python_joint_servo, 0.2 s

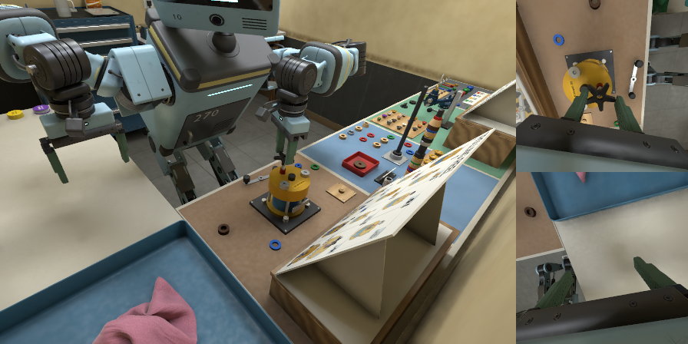R joints 68 128 -22 131 125 -82 20, 295 -439 211, 0 0 -100, 0 -100 0, 110. L joints 140 8 -89 92 -74 93 154, 463 -34 171, 0 0 -100, -94 34 0, 48. Torso joints 290. Base. Camera 862 -513 577, -57 55 -61, 66 75 6
right.servo_j([1.185, 2.235, -0.386, 2.284, 2.174, -1.432, 0.350])
right.gripper.move(0.110)
left.servo_j([2.445, 0.137, -1.550, 1.597, -1.293, 1.622, 2.691])
left.gripper.move(0.048)
torso.move(0.290)
base.move(0.000, 0.000, 0.000)

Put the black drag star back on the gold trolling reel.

left.servo_j([2.438, 0.141, -1.556, 1.604, -1.301, 1.614, 2.692])
left.gripper.move(0.038)
